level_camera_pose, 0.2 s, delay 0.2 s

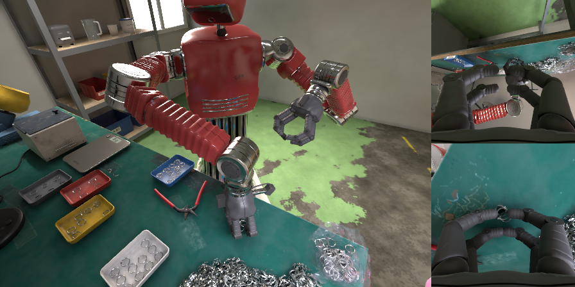R 28 522 339, 0 100 0, 24 0 -97, 14, tips 18 -15 131, 18 15 131, -18 6 131, -18 -6 131. L 186 383 532, -60 67 -44, 59 0 -81, 13, tips 19 15 130, 18 -14 130, -18 -15 130, -18 15 131. Camera 1207, -4 58 81, 100 6 0
R507631335500600500524500403014t500500500i500500500m500500500r500500500 L546596383440567456559500419013t500500500i500500500m500500500r500500500

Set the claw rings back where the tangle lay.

R507630337500600500494500400000t500503499i500496498m500498499r500502499 L547596383440567456559500419013t500501500i500499500
